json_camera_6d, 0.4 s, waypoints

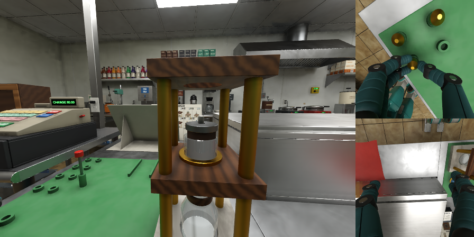R 342 -102 137, 0 99 13, -100 -1 8, 126, tips 0 -75 146, 12 74 147, -12 74 147. L -392 214 204, 1 99 13, 57 -11 81, 8, tips 0 12 143, 12 -13 146, -12 -13 146. Base. Head 5 7. Camera 276, 0 -99 -13
{"right": {"position": [0.342, -0.102, 0.137], "rotation": [-0.082, 0.125, -0.989, -0.997, -0.014, 0.081], "gripper": 0.126, "thumb": [0.000, -0.075, 0.146], "index": [0.012, 0.074, 0.147], "middle": [-0.012, 0.074, 0.147]}, "left": {"position": [-0.392, 0.214, 0.204], "rotation": [-0.819, -0.073, 0.570, 0.574, -0.114, 0.811], "gripper": 0.008, "thumb": [0.000, 0.012, 0.143], "index": [0.012, -0.013, 0.146], "middle": [-0.012, -0.013, 0.146]}, "base": [0.000, 0.000, 0.000], "head": [0.083, 0.130]}

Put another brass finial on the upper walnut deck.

{"right": {"position": [0.342, -0.102, 0.137], "rotation": [-0.082, 0.124, -0.989, -0.997, -0.014, 0.081], "gripper": 0.126, "thumb": [0.000, -0.075, 0.146], "index": [0.012, 0.074, 0.147], "middle": [-0.012, 0.074, 0.147]}, "left": {"position": [-0.358, 0.136, 0.192], "rotation": [-0.811, -0.073, 0.580, 0.585, -0.112, 0.804], "gripper": 0.000, "thumb": [0.000, -0.008, 0.132], "index": [0.012, 0.005, 0.138], "middle": [-0.012, 0.006, 0.138]}, "base": [0.000, 0.000, 0.000], "head": [0.083, 0.130]}
